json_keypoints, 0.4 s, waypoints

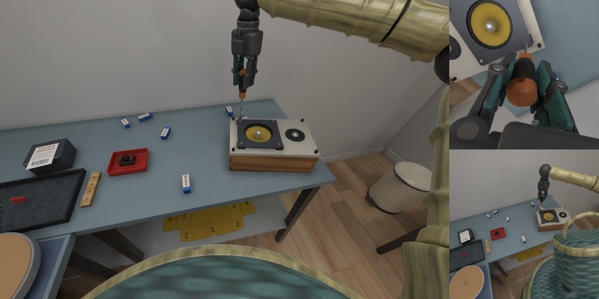R 736 -27 292, -1 0 -100, 62 79 -1, 30. Base. Head 3 46. Camera 131 4 568, 69 4 -72, 6 -100 0
{"arm": {"points": [737.1, -27.1, 412.5, 720.5, -47.3, 292.7, 751.6, -7.7, 292.3]}, "base": [0.0, 0.0, 0.000], "head": [0.058, 0.802]}

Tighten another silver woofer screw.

{"arm": {"points": [737.7, -26.0, 411.9, 739.1, -37.0, 292.0, 735.7, -17.2, 291.8]}}
